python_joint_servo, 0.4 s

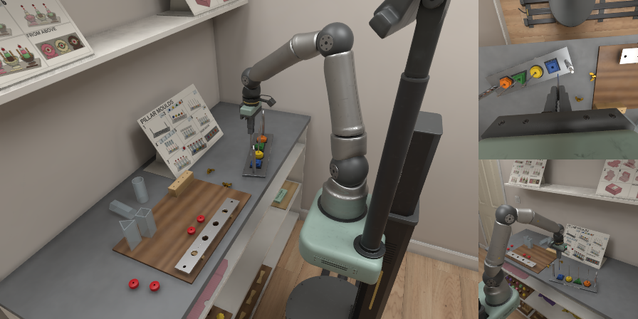R joints 47 15 27 112 -7 53 -17, 455 -172 1019, 3 1 -100, -1 100 1, 4. Torso joints 509. Camera -29 874 1671, 38 -73 -57, -90 -43 -5
arm.servo_j([0.819, 0.265, 0.479, 1.947, -0.121, 0.934, -0.294])
arm.gripper.move(0.004)
torso.move(0.509)

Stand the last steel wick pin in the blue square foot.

arm.servo_j([0.859, 0.266, 0.458, 1.979, -0.118, 0.901, -0.352])
arm.gripper.move(0.000)
